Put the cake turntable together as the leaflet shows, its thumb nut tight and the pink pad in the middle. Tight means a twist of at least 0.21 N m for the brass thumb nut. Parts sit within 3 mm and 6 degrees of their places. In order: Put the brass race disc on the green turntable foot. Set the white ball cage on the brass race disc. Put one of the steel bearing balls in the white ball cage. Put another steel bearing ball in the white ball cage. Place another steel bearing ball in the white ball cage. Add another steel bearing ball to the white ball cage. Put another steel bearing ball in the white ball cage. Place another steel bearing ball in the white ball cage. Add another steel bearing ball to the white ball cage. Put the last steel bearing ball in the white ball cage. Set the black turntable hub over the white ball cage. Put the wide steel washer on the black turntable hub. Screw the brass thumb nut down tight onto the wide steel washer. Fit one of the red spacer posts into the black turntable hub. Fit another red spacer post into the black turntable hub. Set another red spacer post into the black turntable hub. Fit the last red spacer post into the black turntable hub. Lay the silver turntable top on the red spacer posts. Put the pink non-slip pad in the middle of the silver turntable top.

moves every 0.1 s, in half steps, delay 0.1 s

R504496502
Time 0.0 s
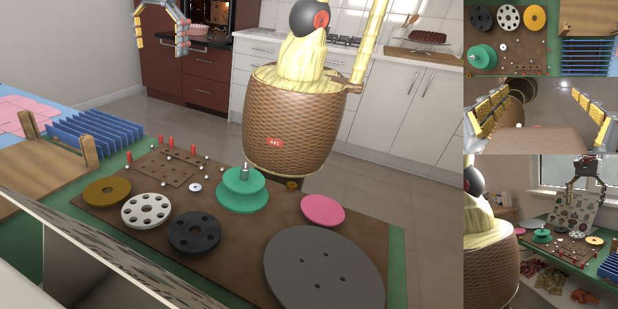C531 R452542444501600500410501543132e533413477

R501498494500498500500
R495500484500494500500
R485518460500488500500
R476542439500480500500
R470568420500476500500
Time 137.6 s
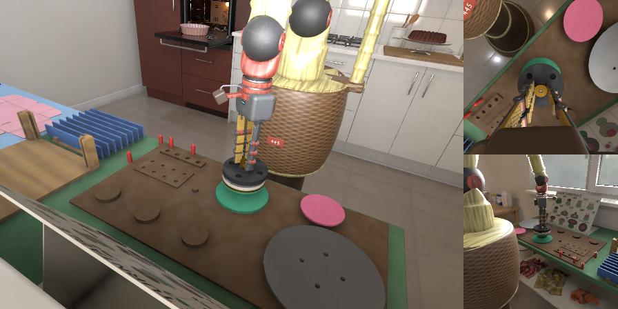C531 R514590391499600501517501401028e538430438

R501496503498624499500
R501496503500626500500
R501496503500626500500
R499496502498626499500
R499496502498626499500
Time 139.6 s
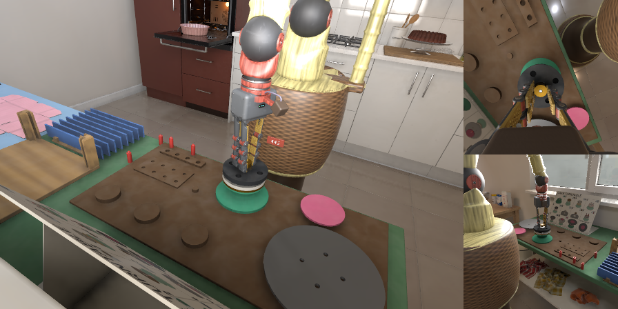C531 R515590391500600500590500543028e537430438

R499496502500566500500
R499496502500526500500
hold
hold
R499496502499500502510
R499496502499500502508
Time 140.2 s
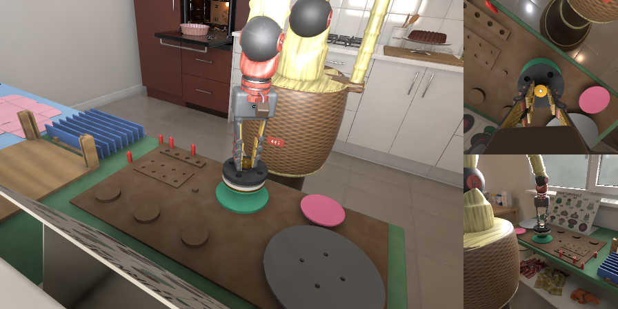C531 R515590391500600500599500515028e538430438

hold
R499496502500500500500
hold
hold
R500498504500494500500
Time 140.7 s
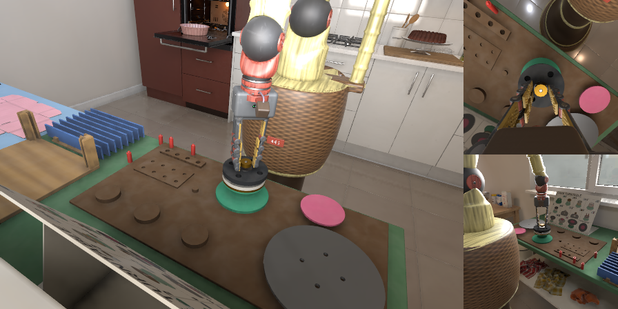C531 R515590391500600500599500516036e538430438

R500498504500458500500
R499496502500418500500
R499496502500390500500
R499496502500380500500
R500498504500376500500
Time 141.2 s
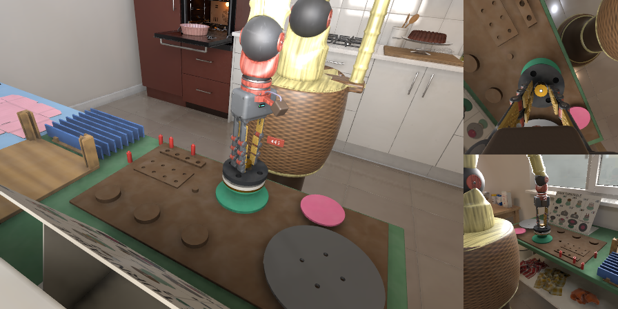C531 R515590391500600500566500576036e538430438

R499498502500374500500
R499498502500374500500
R499496502500374500500
R500496504500374500500
R498496504500374500500
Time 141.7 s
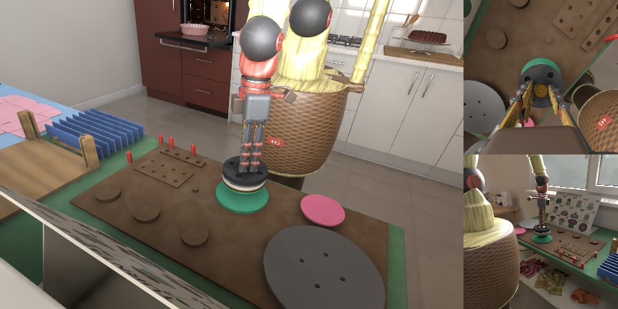C531 R515590391501600500451500587036e537430439

R499498502500374500500
R499498502500374500500
R501498503500372500500
R498496504500372500500
R499496502500374500500
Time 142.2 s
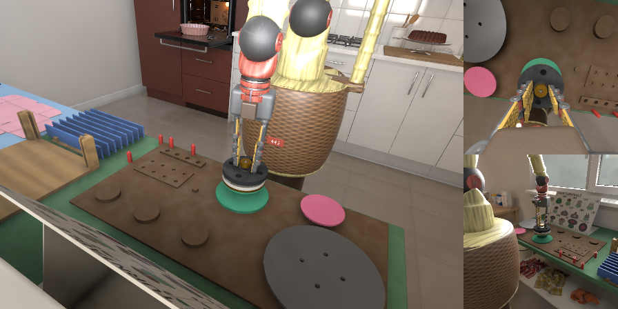C531 R515590391501600501400501505036e537430438

R499498502500374500500
R501498503499374502500
R500498504499374502500
R501496503500374500500
R499496502500374500500
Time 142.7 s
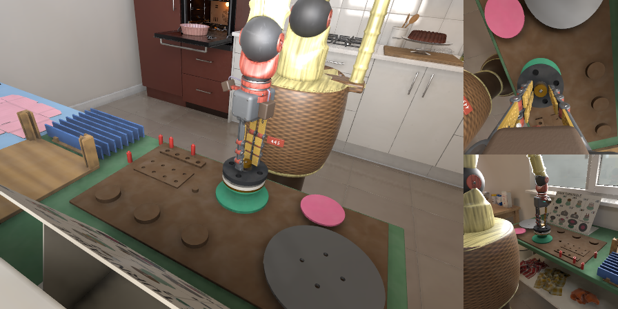C531 R515590391500600501461501408036e538430438

R499496502500374500500
R499498502500376500500
R499498502500382500500
R499498502500396500500
R501496503499434502500
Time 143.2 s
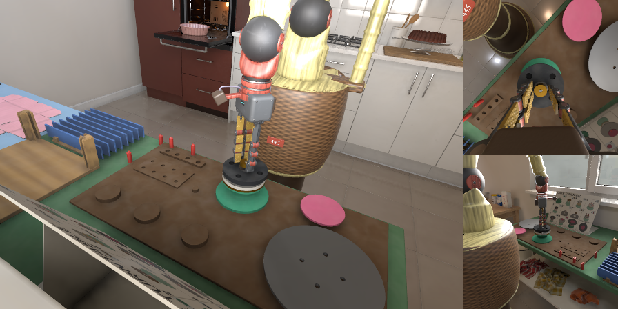C531 R514590391500600501551501414036e538430438

hold
R501496503500496500500
hold
hold
R498498504498500499480
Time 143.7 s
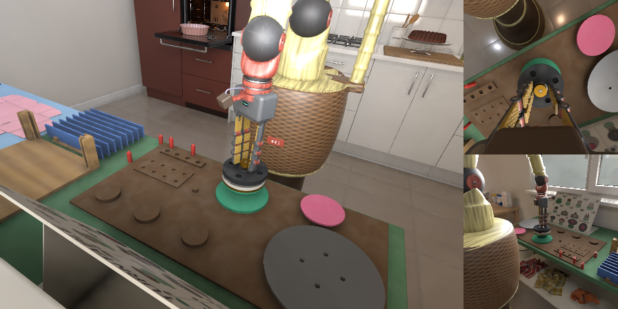C531 R515590391499600501561501421036e538430438

hold
hold
hold
hold
hold
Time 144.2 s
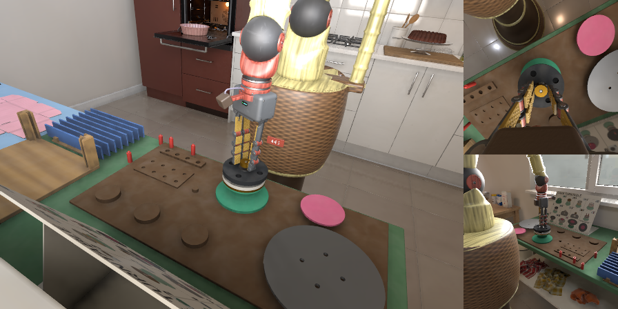C531 R515590391500600500561500421029e538430439

hold
hold
R499496502500508500500
R499496502500542500500
R499496502500582500500
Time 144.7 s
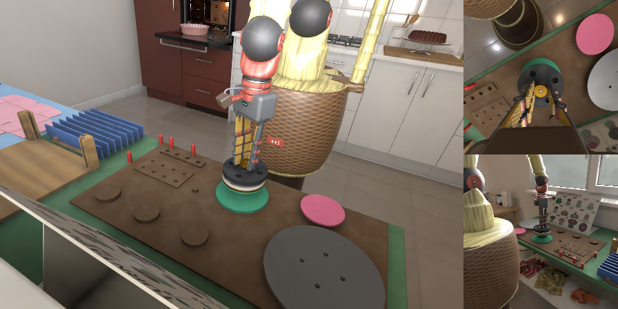C531 R515590391500600500552501414028e538430438

R499496502500610500500
R499496502500620500500
R499496502500624500500
R499496502500626500500
R499496502500628500500
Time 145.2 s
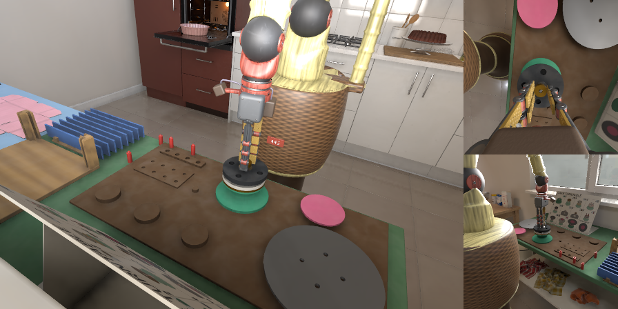C531 R515590391500600501452501412028e538430438

R499496502500626500500
R499496502498626499500
R501496503498626499500
R501496503498628499500
R501496503500626500500
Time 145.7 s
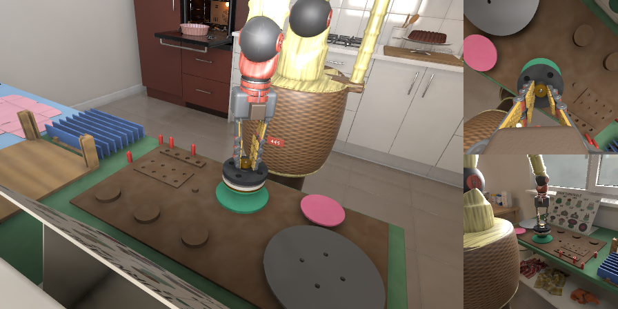C531 R514590391501600501401501516028e537430438

R499496502500626500500
R499496502500626500500
R499496502498628499500
R499496502498626499500
R500496500500626500500
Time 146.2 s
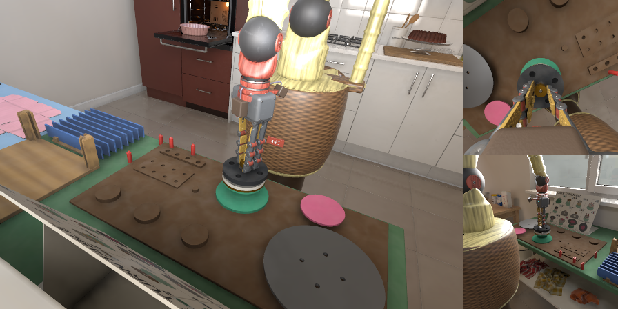C531 R515590391501600501470500595028e537430438

R500496500500626500500
R500496500497626501500
R499496502497626501500
R499496502500626500500
R499496502500626500500
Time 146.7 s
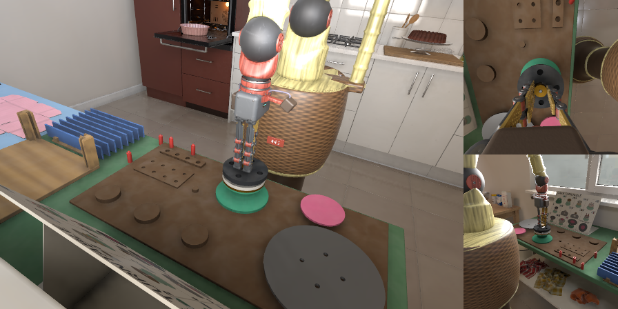C531 R515591391500600500564500577028e537430438

R499496502500620500500
R499496502498606499500
R499496502497566501500
R499496502500526500500
hold
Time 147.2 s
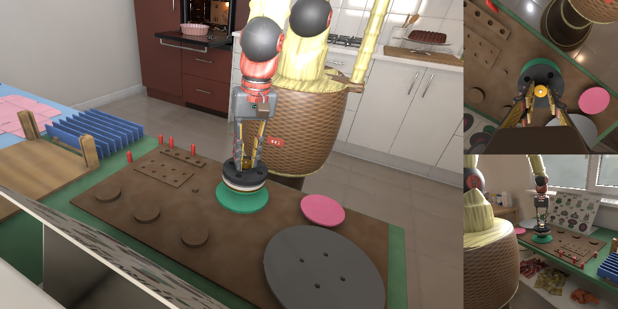C531 R515591391500600500599500515028e538430438

R499496502500500500500
R499496502500500500510
R499496502500500500508
hold
hold
hold
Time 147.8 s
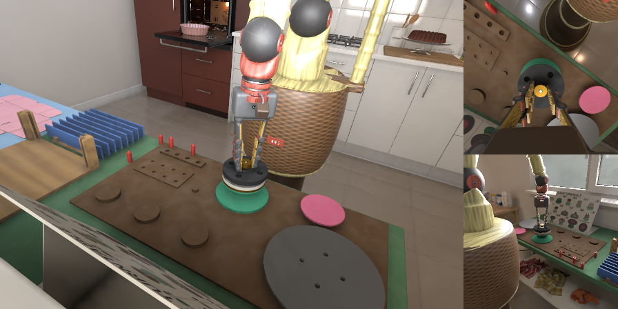C531 R515590391500600500599500515034e538430438

hold
R499498502500494500500
R499498502500458500500
R499498502500418500500
R500498504498390499500
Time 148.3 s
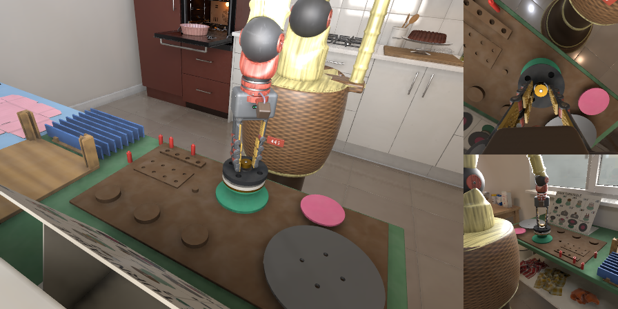C531 R514591391500600500594500533036e537430438

R500496504498380499500
R500496504500374500500
R499496502500374500500
R499498502500374500500
R499498502500374500500
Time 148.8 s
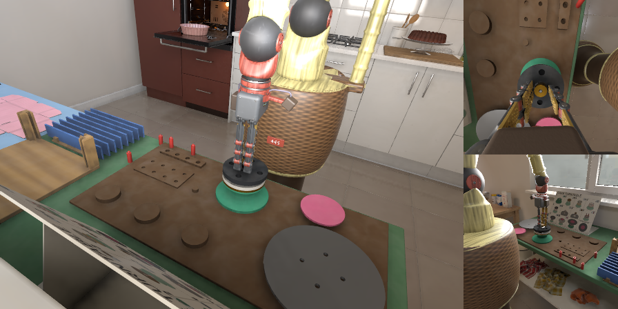C531 R515590391501600500505500600036e537430438

R501498503500374500500
R499496502500374500500
R498496504500374500500
R498498504500372500500
R501498503500374500500
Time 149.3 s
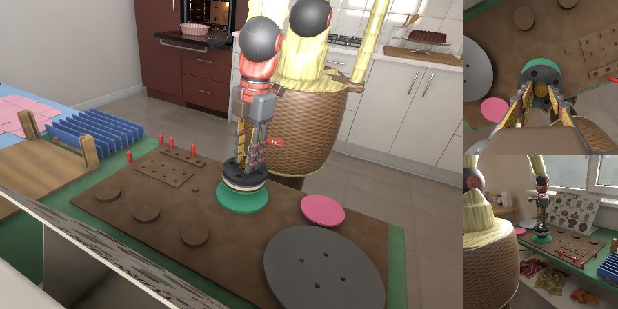C531 R514590391501600501419500558036e537430438

R501498503500374500500
R499496502500374500500
R499496502500374500500
R499496502500374500500
R501498503500374500500
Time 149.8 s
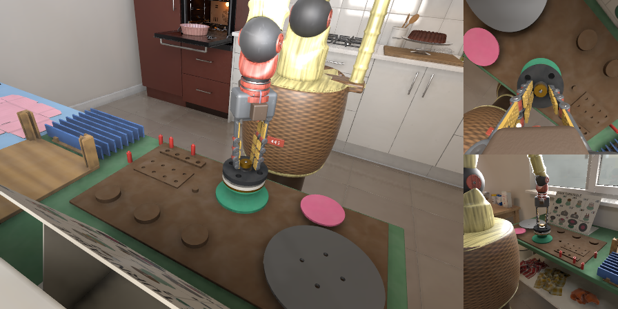C531 R514590391500600502418501443036e537430438

R501498503500374500500
R499498502500374500500
R498496504498374499500
R498496504498374499500
R501496503500380500500
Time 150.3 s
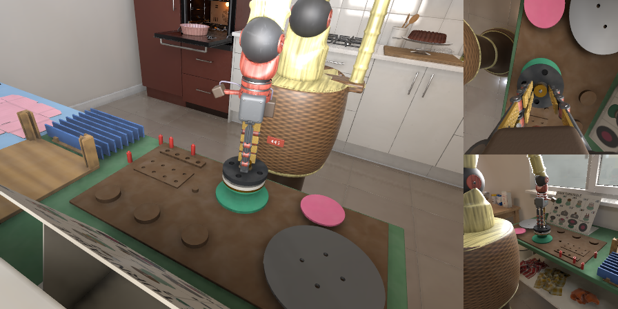C531 R514591391500600501504501400036e538430438

R501498503499394502500
R499498502499434502500
R499498502500474500500
R499496502
hold
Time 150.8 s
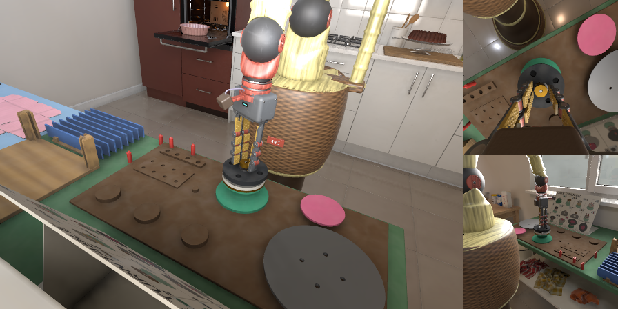C531 R515591391499600501561501421036e538430438

R499496502500502500480
hold
hold
hold
hold
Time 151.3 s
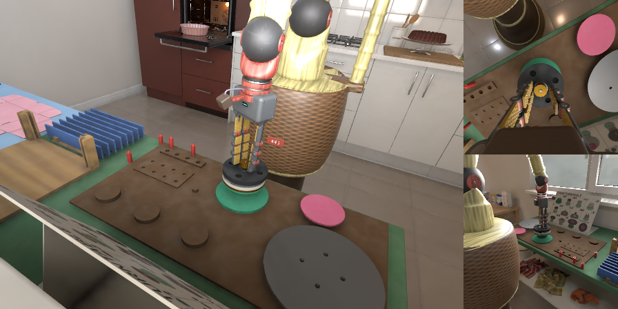C531 R514590391499600501561501420034e538430438

hold
hold
hold
R501498503498506499500
R501498503498542499500
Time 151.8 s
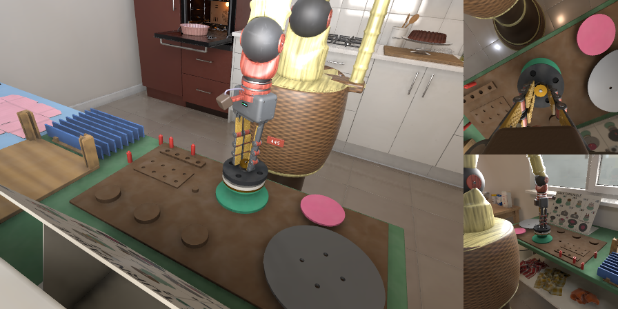C531 R514590391499600501560501420028e538430438

R501498503500582500500
R501498503500610500500
R501498503500620500500
R501498503498626499500
R501498503498626499500
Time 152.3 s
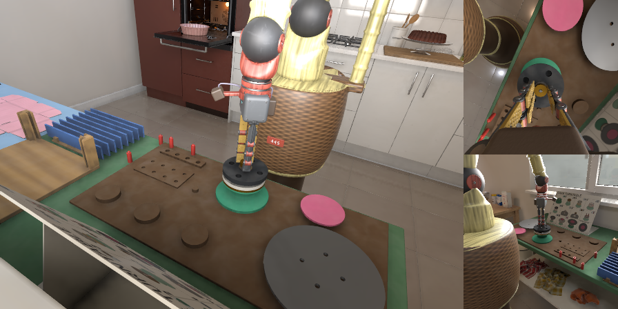C531 R514591391500600501484501401028e538430438

R501498503498626499500
R501498503500626500500
R502498501500628500500
R502498501498626499500
R500498500498626499500
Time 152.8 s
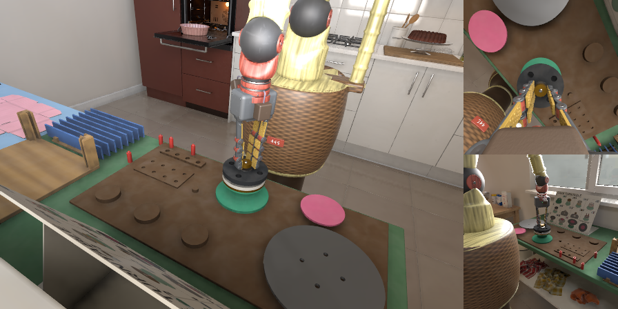C531 R514591391500600502404501471028e537430438

R500498500498626499500
R500498500500628500500
R500498500498626499500
R500498500498626499500
R500498500498626499500
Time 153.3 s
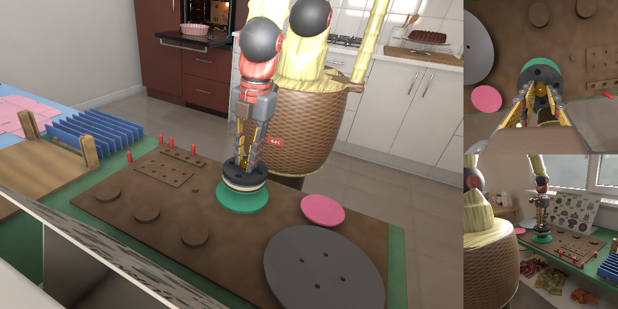C531 R515591391501600501432500573028e537430438

R500498500500628500500
R497498501500626500500
R497498501500626500500
R497498501499626502500
R497498501499626502500
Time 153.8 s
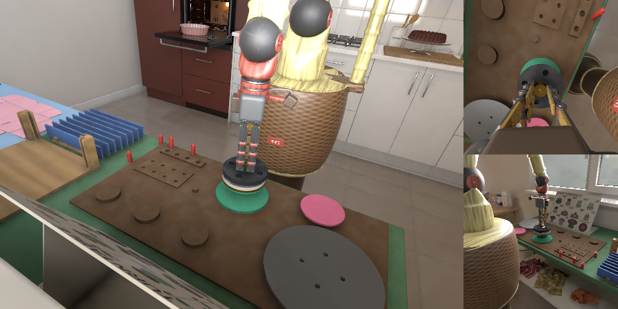C531 R515591391501600500536499593028e537430438

R497498501497626501500
R496496503498622499500
R496496507500610500500
R497496510500576500500
R499496511499544502500
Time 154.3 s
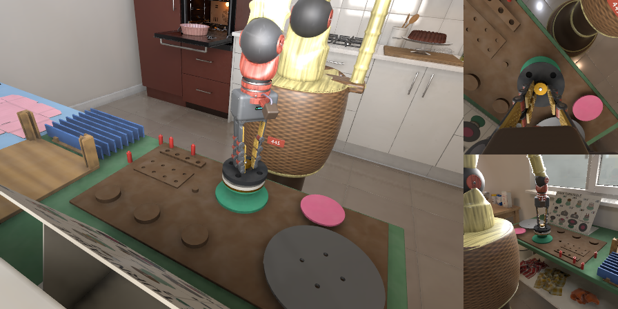C531 R515591390500600500598500520029e537430438

R501496512499524502500
R501496512502518501500
hold
hold
R503496511500502500500
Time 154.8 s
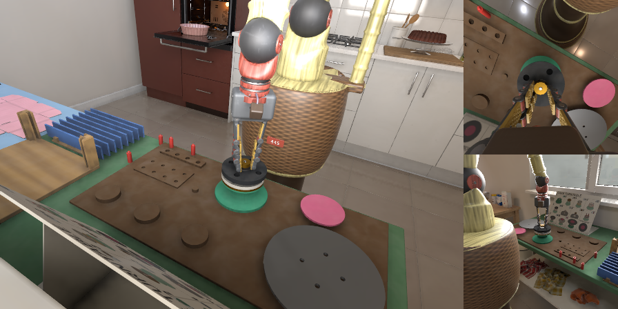C531 R514591390500600500600500503029e537430438

hold
hold
R503496511502502501510
R503496511502500501506
hold
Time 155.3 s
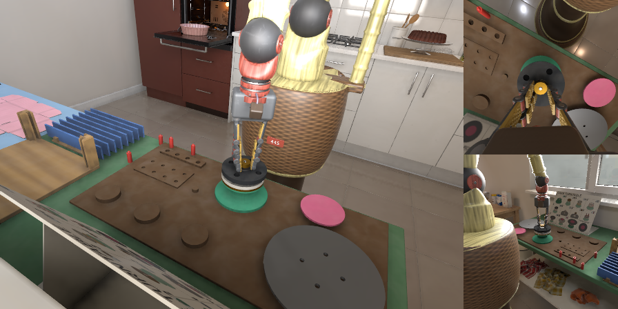C531 R514591390499600500600501503028e538430438

hold
hold
hold
R500496509501500498500
hold
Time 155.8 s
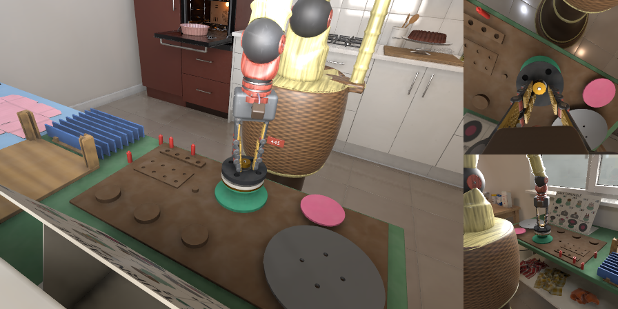C531 R515591390499600499600501503035e538430438

hold
R500482509
R498468512
R489452521500494500500
R475448534499486502500
